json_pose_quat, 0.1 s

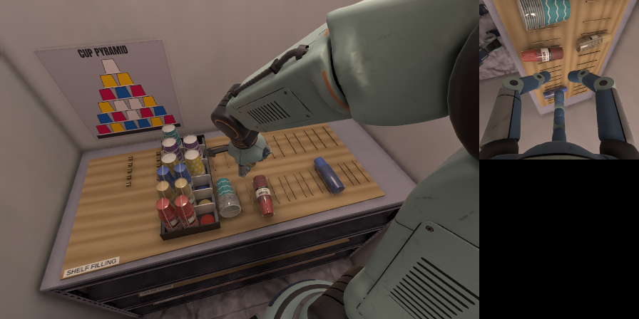R 390 -20 274, 27 -27 -92, 65 -65 38, 33, tips 0 -24 147, 22 12 146, -21 12 146. Base. Camera 40 177 737, 60 -28 -75, -43 -90 0
{"arm": {"position": [0.390, -0.020, 0.274], "rotation": [0.179, 0.906, 0.376, 0.075], "gripper": 0.033, "thumb": [0.000, -0.024, 0.147], "index": [0.022, 0.012, 0.146], "middle": [-0.021, 0.012, 0.146]}, "base": [0.000, 0.000, 0.000]}

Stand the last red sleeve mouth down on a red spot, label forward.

{"arm": {"position": [0.356, -0.019, 0.276], "rotation": [0.200, 0.904, 0.370, 0.084], "gripper": 0.034, "thumb": [0.000, -0.024, 0.146], "middle": [-0.022, 0.013, 0.147]}}
